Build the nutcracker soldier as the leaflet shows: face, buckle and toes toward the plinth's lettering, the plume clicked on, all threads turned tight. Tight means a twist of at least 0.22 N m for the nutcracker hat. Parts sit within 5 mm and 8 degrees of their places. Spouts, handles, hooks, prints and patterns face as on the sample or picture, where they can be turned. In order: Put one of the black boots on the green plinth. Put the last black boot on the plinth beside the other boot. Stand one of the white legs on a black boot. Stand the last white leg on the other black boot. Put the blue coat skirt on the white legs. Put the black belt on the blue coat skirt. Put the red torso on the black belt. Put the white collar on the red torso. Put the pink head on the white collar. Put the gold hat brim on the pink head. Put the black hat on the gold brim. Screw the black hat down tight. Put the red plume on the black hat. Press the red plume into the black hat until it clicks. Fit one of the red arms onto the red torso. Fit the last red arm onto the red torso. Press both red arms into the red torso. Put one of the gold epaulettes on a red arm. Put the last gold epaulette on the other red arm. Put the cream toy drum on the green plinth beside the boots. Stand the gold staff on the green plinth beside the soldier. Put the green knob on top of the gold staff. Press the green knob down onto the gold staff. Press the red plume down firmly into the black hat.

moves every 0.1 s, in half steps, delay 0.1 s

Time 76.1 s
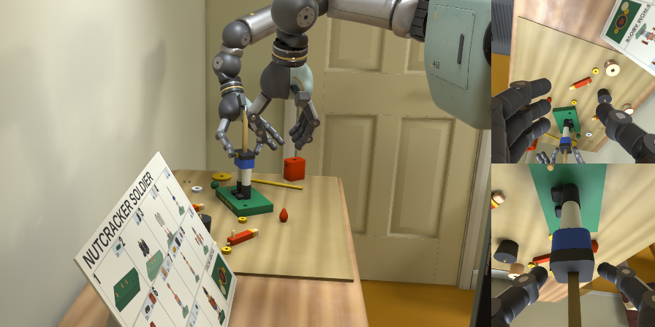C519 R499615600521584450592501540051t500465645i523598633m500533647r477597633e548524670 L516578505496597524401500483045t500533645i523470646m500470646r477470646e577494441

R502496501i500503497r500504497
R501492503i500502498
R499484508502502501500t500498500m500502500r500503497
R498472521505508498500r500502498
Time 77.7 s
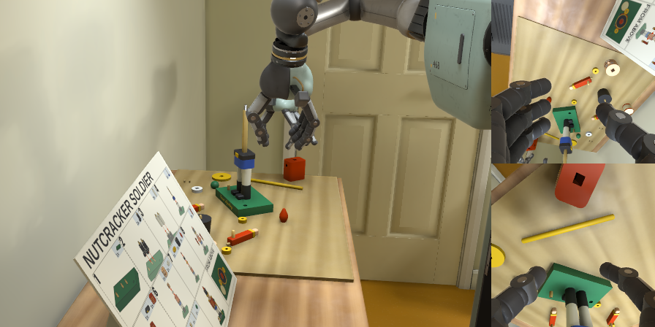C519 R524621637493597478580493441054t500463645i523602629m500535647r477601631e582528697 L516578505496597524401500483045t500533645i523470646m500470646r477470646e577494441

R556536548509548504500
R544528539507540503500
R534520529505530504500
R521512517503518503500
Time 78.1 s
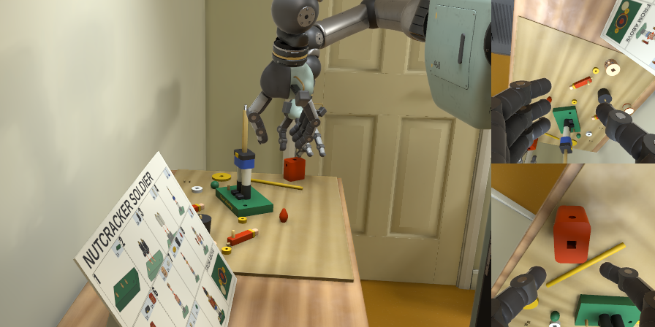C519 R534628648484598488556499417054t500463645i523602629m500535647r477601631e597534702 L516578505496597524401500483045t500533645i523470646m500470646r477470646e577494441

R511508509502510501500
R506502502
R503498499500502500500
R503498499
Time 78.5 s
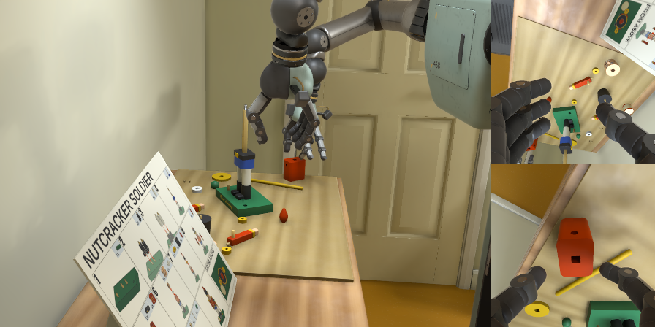C519 R536630650482598490550500413054t500463645i523602629m500535647r477601631e602536703 L516578505496597524401500483045t500533645i523470646m500470646r477470646e577494441

hold
R503500499
R504508495500502500500
R507516494500504500500t500502500m500498500r500502498
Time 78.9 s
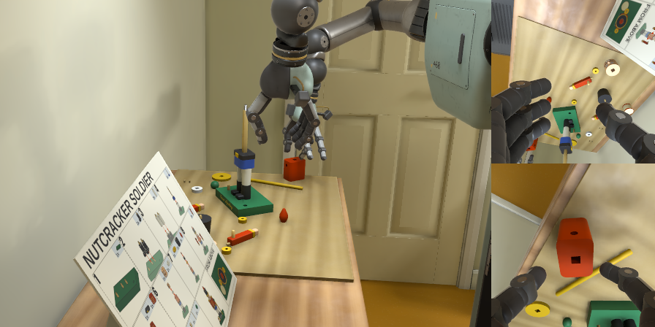C519 R536630650482598490550500413054t500463645i523602629m500535647r477601631e602536703 L516578505496597524401500483045t500533645i523470646m500470646r477470646e577494441

R506524496m500497500
R503526497t500506499i500497503m500491499r500499500
R503518497t500503500i500501500m500498500r500502498
R503508499t500505500m500496500
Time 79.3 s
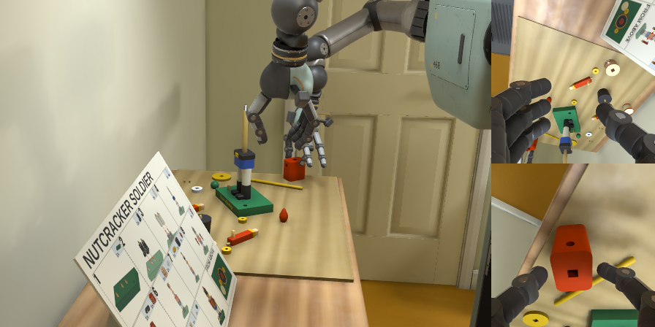C519 R537635649482598490548500412047t500466645i523601630m500530646r477599632e600536703 L516578505496597524401500483045t500533645i523470646m500470646r477470646e577494441

R503502499t500504500m500496500
Rt500504500
Rt500505500m500496500
Rm500496500
Rt500500501m500500501
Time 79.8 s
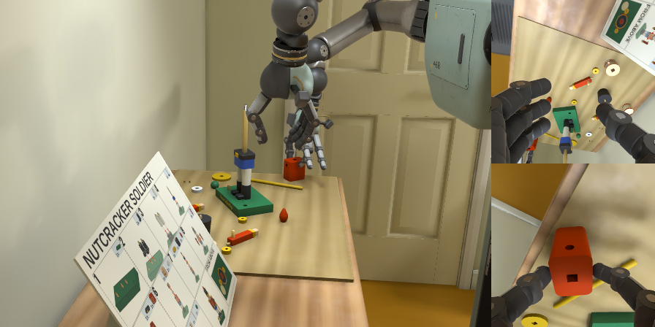C519 R537636649482598490548500412038t500471645i523601630m500526647r477600632e600536703 L516578505496597524401500483045t500533645i523470646m500470646r477470646e577494441

Rt500505499i500500499m500491498r500502498
Rt500511497i500497502m500482494r500499501
Rt500515495i500494505m500477491r500495504
Ri500494505m500479492r500493505
R501490498t500516495i500495504m500478492r500493505
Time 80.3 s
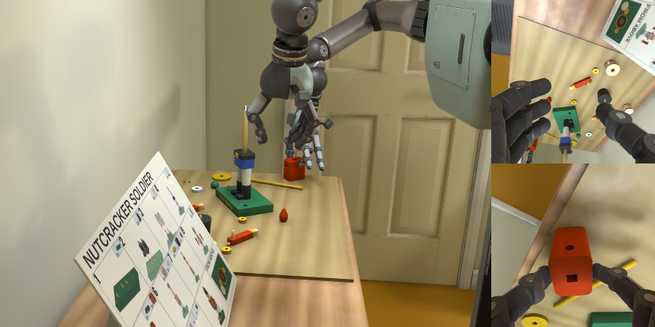C519 R537636649482598490548500412035t500472645i523595636m500524646r477597634e600536703 L516578505496597524401500483045t500533645i523470646m500470646r477470646e577494441

R500478496i500496503r500493505
R494460489502492501500r500493504
R487444480502484501500r500493504
R474428468503474499500
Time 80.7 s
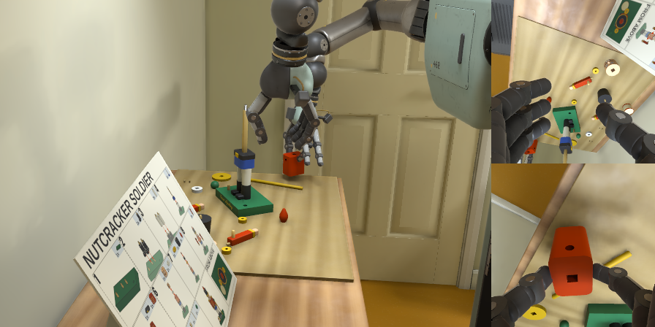C519 R536630648482598490552501414034t500472645i523590639m500524646r477588640e600536703 L516578505496597524401500483045t500533645i523470646m500470646r477470646e577494441

R467418459503464497500i500499501r500494503
R463418453506458496500
R460420449505456498500r500495503
R459418447503454497500r500496502e427448466
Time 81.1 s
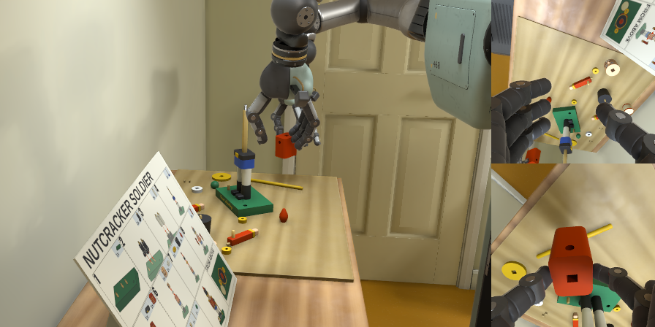C519 R528614639487598488573501432034t500472645i523589640m500524646r477582643e589530700 L516578505496597524401500483045t500533645i523470646m500470646r477470646e577494441

R461418448501454496500e430438459
R461418448501454498500e439426454
R459418447501452498500e443422449
R460420449501454498500e450422443
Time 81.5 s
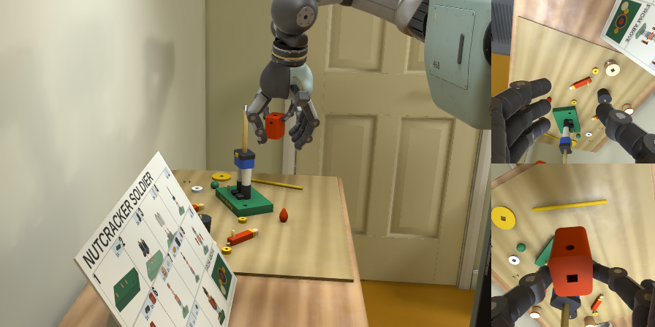C519 R519596627494599486592500461034t500472645i523589640m500524646r477578645e575518692 L516578505496597524401500483045t500533645i523470646m500470646r477470646e577494441

R462422450499456497500e457426442
R462422450498456499500e462432439
R458420449497454501500e466426430
R458422449497454501500e468432425
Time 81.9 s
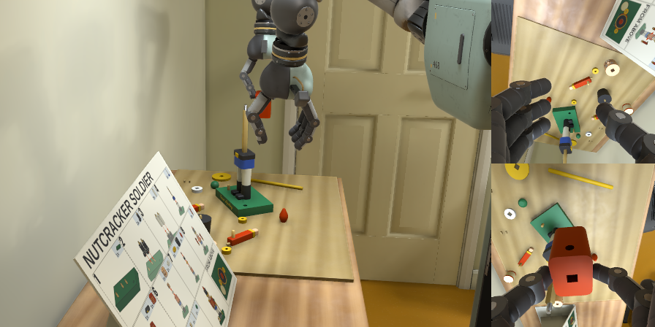C519 R510579616500599484600499495034t500472645i523589640m500524646r477578645e566501679 L516578505496597524401500483045t500533645i523470646m500470646r477470646e577494441

R459424447496454500500e465442421
R465444447496458500500
R469466453496462500500
R482494465496470500500
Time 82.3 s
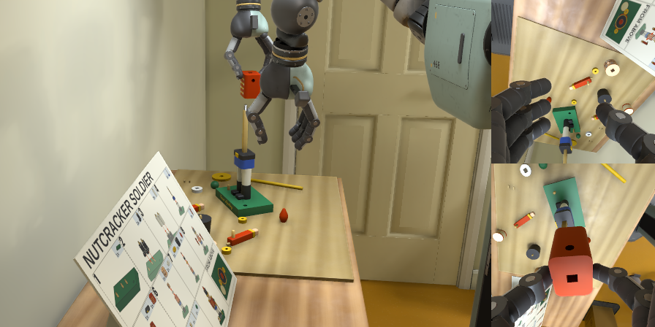C519 R501565605506598482596499527034t500472645i523589640m500524646r477578645e559488664 L516578505496597524401500483045t500533645i523470646m500470646r477470646e577494441

R490512477497480501500
R498516488498490499500
R502514494
R504506500499500502500
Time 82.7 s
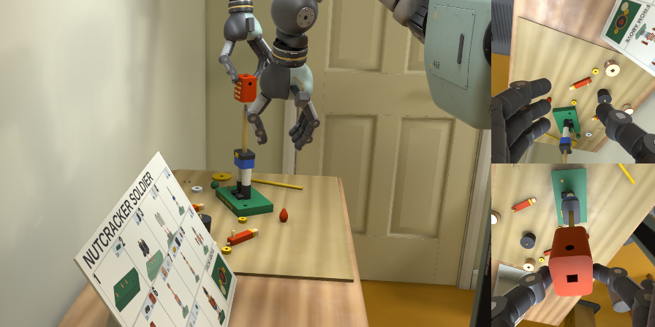C519 R499567600509598481592499540034t500472645i523589640m500524646r477578645e555488657 L516578505496597524401500483045t500533645i523470646m500470646r477470646e577494441

hold
hold
hold
R503502499
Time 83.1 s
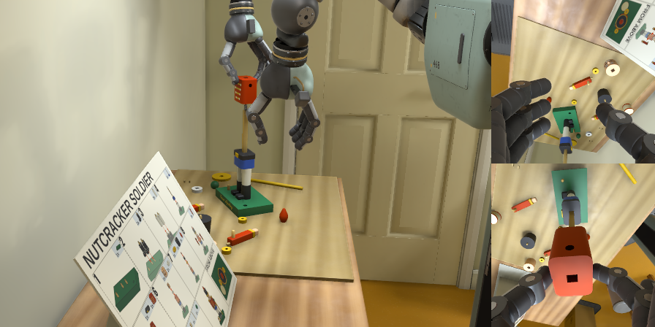C519 R499568600508598481592500540034t500472645i523589640m500524646r477578645e555489658 L516578505496597524401500483045t500533645i523470646m500470646r477470646e577494441

R505504498
R505508498
R504510500
R504516501498500499500
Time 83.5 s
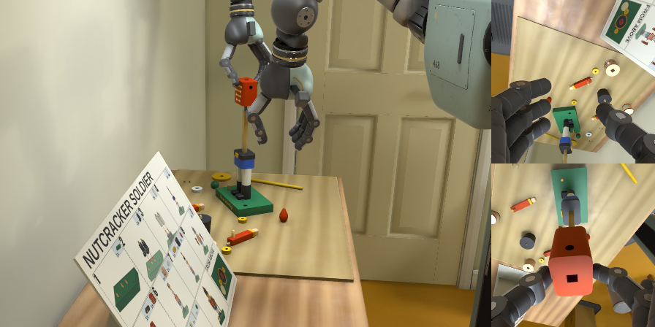C519 R499570599508598481592500540034t500472645i523589640m500524646r477578645e555489658 L516578505496597524401500483045t500533645i523470646m500470646r477470646e577494441

R502520501
R502522501
R502524501
R504534501
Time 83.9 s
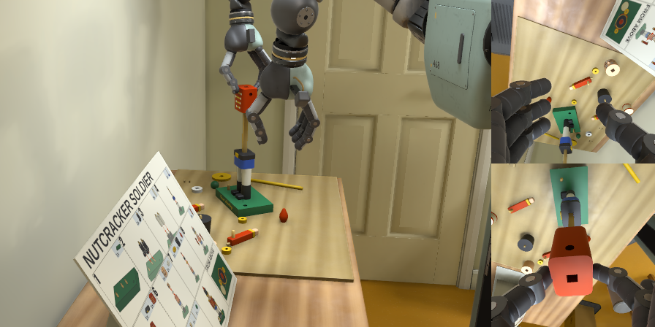C519 R499575600509598480592500540034t500472645i523589640m500524646r477578645e553492659 L516578505496597524401500483045t500533645i523470646m500470646r477470646e577494441

R504542501
R502546501
R502550501
R503550499
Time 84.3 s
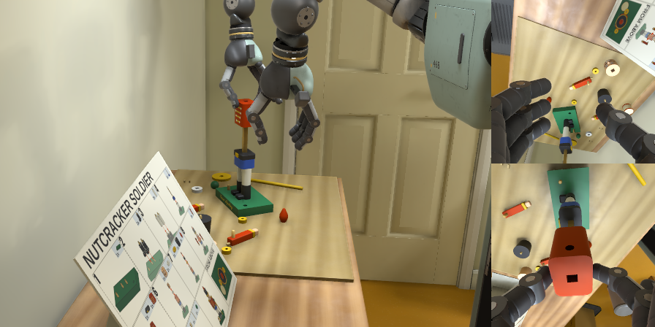C519 R499584600509598480592500540034t500472645i523589640m500524646r477578645e552496660 L516578505496597524401500483045t500533645i523470646m500470646r477470646e577494441

R503550499
R502550501e486520492
R504546501
R503534499
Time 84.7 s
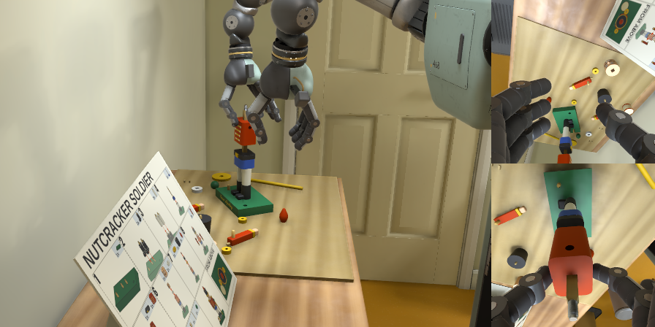C519 R499596600509598481592499540034t500472645i523589640m500524646r477578645e549501661 L516578505496597524401500483045t500533645i523470646m500470646r477470646e577494441

R503524499
R502516501
R504508501
hold
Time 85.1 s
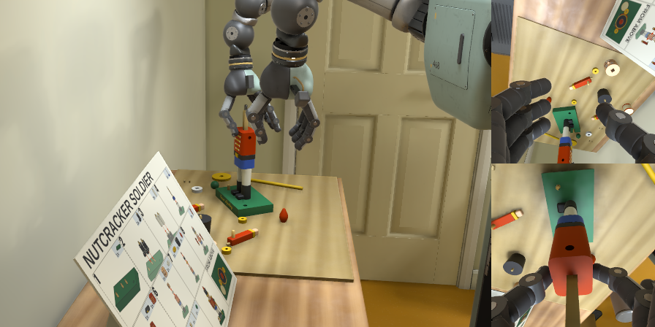C519 R499601600509598481592500540034t500472645i523589640m500524646r477578645e548504661 L516578505496597524401500483045t500533645i523470646m500470646r477470646e577494441

hold
R502500501
hold
Rt500512497m500483495
Rt500504499m500494499
Rt500499500m500501500
hold
Rt500499500
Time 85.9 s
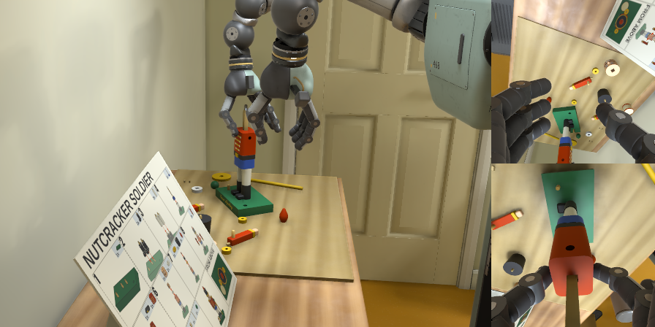C519 R499601600509598480592500540037t500471645i523589640m500526646r477578645e548505661 L516578505496597524401500483045t500533645i523470646m500470646r477470646e577494441

Rt500499500m500500499
Rt500497500m500502500
Rt500494500i500504497m500506500r500508496
Ri500507495m500507500r500514492
Rt500497500i500507495m500505500r500516491
Ri500508494r500513491
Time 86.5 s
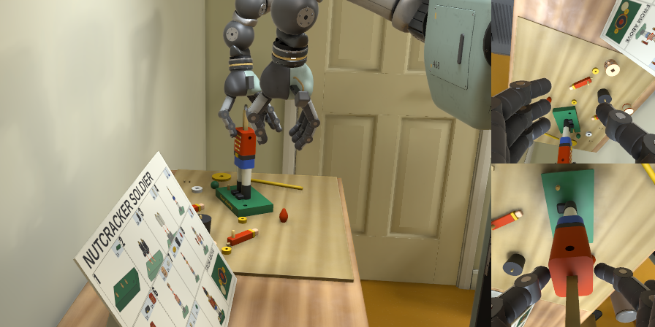C519 R499601600509598480592500540046t500467645i523592638m500530646r477584642e548505661 L516578505496597524401500483045t500533645i523470646m500470646r477470646e577494441

Rr500511491
Ri500505496r500505495
Ri500504496r500509493
R504496500i500504497m500500501
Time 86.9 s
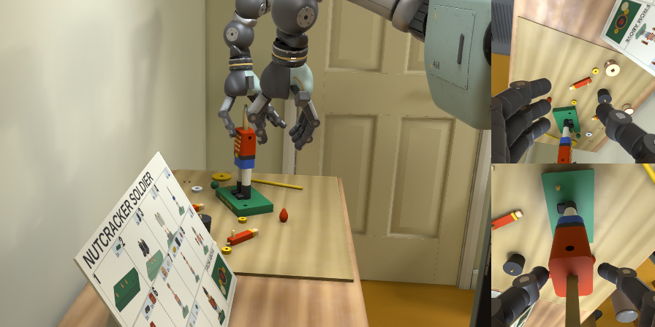C519 R499601600509598480592500540049t500466645i523599632m500533646r477595635e548505661 L516578505496597524401500483045t500533645i523470646m500470646r477470646e577494441

R504492500i500503497
R502484501r500504496
R502470501r500502498
R502458501
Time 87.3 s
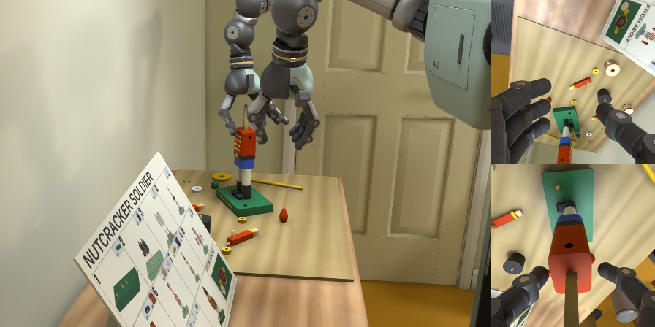C519 R500600600509598480592500540050t500466645i523602630m500533647r477602630e548504661 L516578505496597524401500483045t500533645i523470646m500470646r477470646e577494441

R504464501
R503474499
hold
R502496501
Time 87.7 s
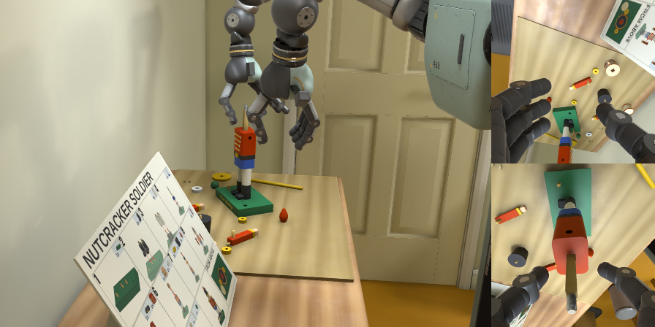C519 R500592600509598480592500540050t500466645i523603629m500533647r477601631e550501661 L516578505496597524401500483045t500533645i523470646m500470646r477470646e577494441

hold
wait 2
Rt500494502m500506501
Rt500480504m500519503
Rt500467503m500533502
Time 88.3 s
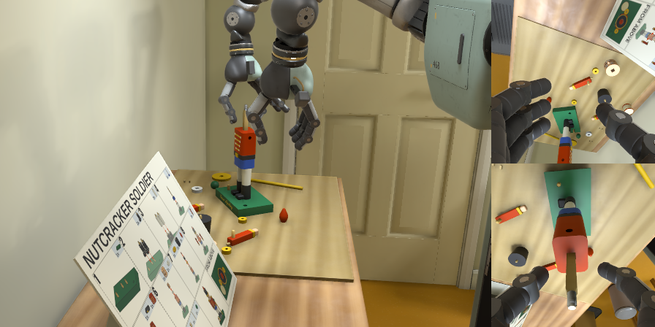C519 R500592600509598480592500540051t500465645i523603629m500534647r477601631e550501661 L516578505496597524401500483045t500533645i523470646m500470646r477470646e577494441

Rt500467500m500534499
Rt500473497m500525497
hold
Rm500505498
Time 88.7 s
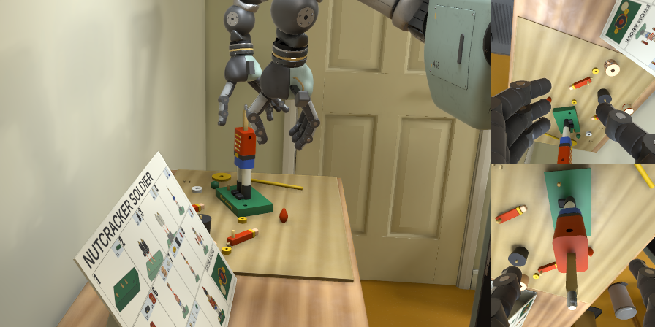C519 R500592600509598480592500540119t500433648i523603629m500569648r477601631e550501661 L516578505496597524401500483045t500533645i523470646m500470646r477470646e577494441

hold
hold
R502492501t500499499
R499484504500502500500t500501500m500499500r500502498
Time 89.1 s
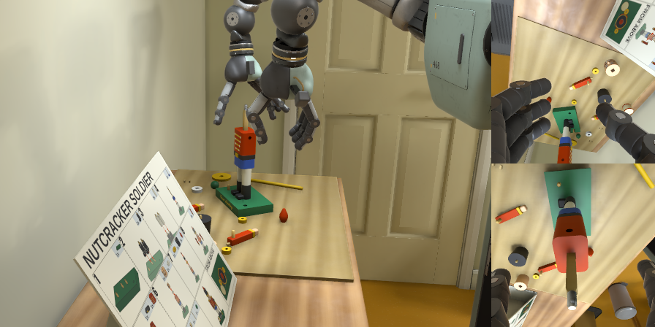C519 R500592600509598480592500540126t500425645i523603629m500574647r477601631e550500661 L516578505496597524401500483045t500533645i523470646m500470646r477470646e577494441

R489474511503508499500t500505499m500495500
R479468520503516497500t500508500m500492500
R464472531506526496500t500510500m500490500r500502498
R448480539509538495500t500510500m500489500
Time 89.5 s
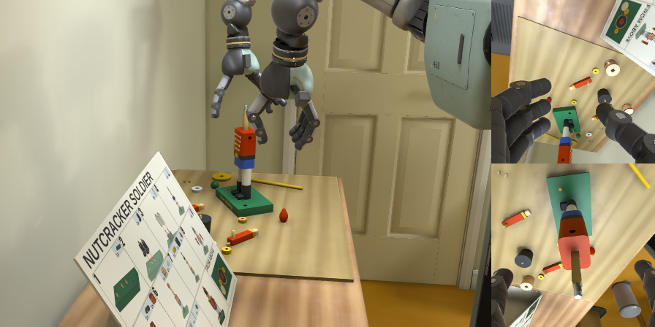C519 R497588602509598481594498534122t500429645i523603629m500569647r477601631e550499660 L516578505496597524401500483045t500533645i523470646m500470646r477470646e577494441

R433498544509548495500t500509500m500489500
R427514546510552496500t500507499m500489499
R427530546510554496500t500506499m500489499
R433542542510554496500t500506499m500489500
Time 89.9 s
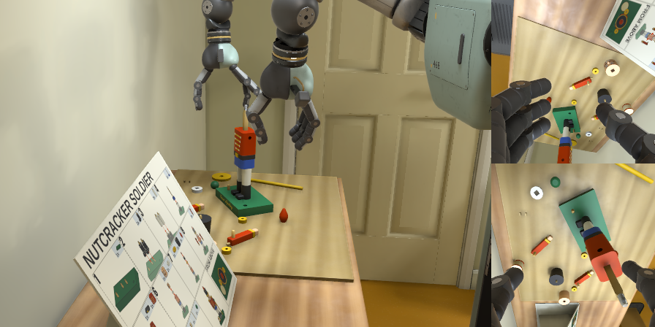C519 R483587611507599485600493501099t500440646i523603629m500556647r477600631e546500653 L516578505496597524401500483045t500533645i523470646m500470646r477470646e577494441

R447554535510554497500t500507500m500489497
R459564527510552497500t500508500m500488492
R474578517510552497500t500509500m500488488
R485588509509554499500t500509499m500489487
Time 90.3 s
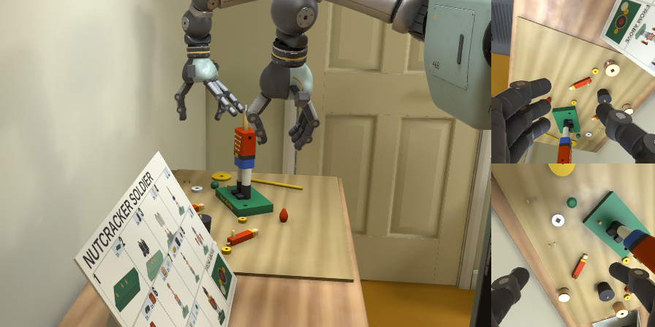C519 R470599619506599490591491461078t500446645i523603629m500542644r477600631e538510645 L516578505496597524401500483045t500533645i523470646m500470646r477470646e577494441

R494594504508556501500t500509496m500491491
R499594502508554501500t500509492m500497495e488558493
R502592501508552501500t500509490m500497499
R503592499508554501500t500509487m500499500
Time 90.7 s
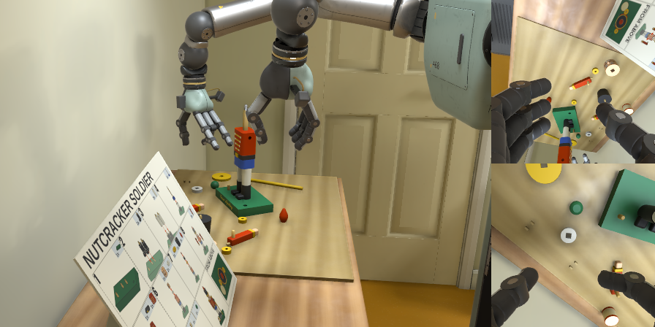C519 R467619621503600495568494427056t500457642i523603629m500530631r477600631e535523643 L516578505496597524401500483045t500533645i523470646m500470646r477470646e577494441

R503586497506548502500t500510490
R504576500504540501500t500505498i500499501m500497499r500502498
R504564501504530501500t500501504i500496504m500492497r500500499
R502546501503520503500t500497502i500500501m500500499r500502498
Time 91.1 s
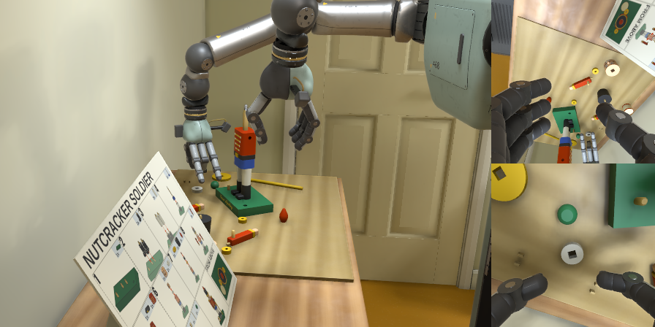C519 R468638620502600499537498407043t500468630i523603629m500529631r477600631e533536640 L516578505496597524401500483045t500533645i523470646m500470646r477470646e577494441

R503526499501510503500t500501498m500502501r500503497
R504512500t500501497
R504504500t500502498i500500499m500496499r500503497
Rt500499498i500501499m500501500r500504496
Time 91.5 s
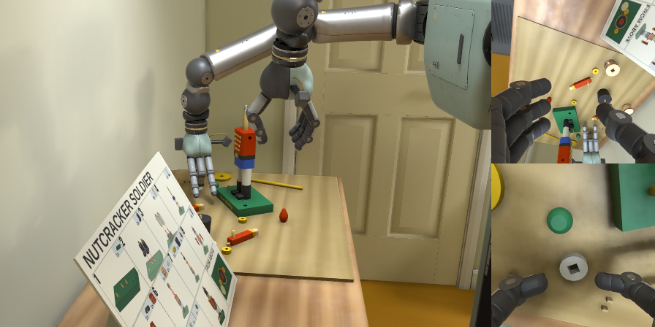C519 R467646620501600500529500404042t500468631i523601630m500528630r477598633e533541638 L516578505496597524401500483045t500533645i523470646m500470646r477470646e577494441

Rt500498500m500501500
Rt500501498i500502498m500498499r500504497
Rt500505498i500499501m500492497r500501500
Rt500507497i500495504m500489496r500496503
